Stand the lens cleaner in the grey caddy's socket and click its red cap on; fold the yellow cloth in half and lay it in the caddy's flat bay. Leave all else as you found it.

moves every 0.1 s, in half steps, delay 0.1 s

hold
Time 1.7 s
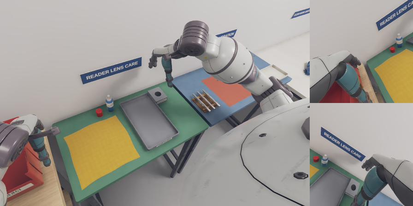C550 R520625399500600500446500584119t521486652i530630654m506630655e637624378 L420641318500600500554500416119t521514652i530370654m506370654e399642201

hold
Ri501500500m501500500
Ri503500500m502500500
Rm503500500
Ri503501500
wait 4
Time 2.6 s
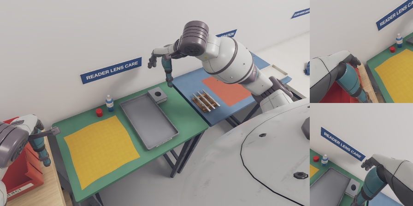C550 R520625399500600500446500584119t521486652i534630654m509630655e637624378 L420641318500600500554500416119t521514652i530370654m506370654e399642201

hold
Li501500500m501500500
Li503500500m502500500
Lm503500500
Li503499500
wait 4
R500494500e504486502 L500494500
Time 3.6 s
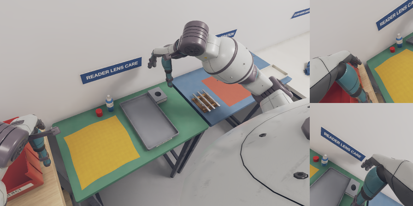C550 R520625399500600500446500584119t521486652i534630654m509630655e637624378 L420641318500600500554500416119t521514652i534370653m509370654e399642201

R500480500e511462501 L500480500e504486502
R500460500501500502500e516438498 L500462500501500502500e506472501
R502446499e517424496 L500448500e507458499
R502440499501500502500e513422494 L500440500503500500500e507452502
R500438500e511424494 L501440502e507450502
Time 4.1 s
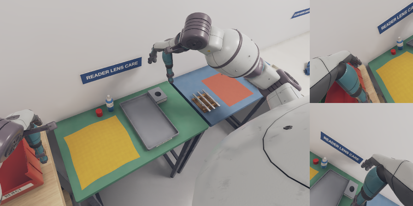C550 R520617399499600501446499584119t521486652i534630654m509630655e639612378 L420633318499600501554501416119t521514652i534370654m509370654e399636202

R500448500e511432491 L500450500e509452498
R500452500501500502500e511436488 L500454500e509452495
R502458499e510440487 L500456500e509454493
R502458499e509442485 L502456499501500502500e511454494
R502462499e508444484 L502462499e513458490
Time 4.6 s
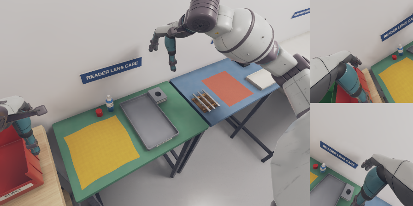C550 R520602399498600502446497584119t521486652i534630654m509630655e642593376 L420618318499600502554502416119t521514652i534370654m509370654e401623202

R500464500e508444484 L500466500e515458490
R498470501e506446482 L500470500e517460492
R498480501499500498500e507450479 L500480500497500500500e520466489
R498500501498500497500e507464479 L500496500496500498500e521478488
R501512502 L500510500e515494493
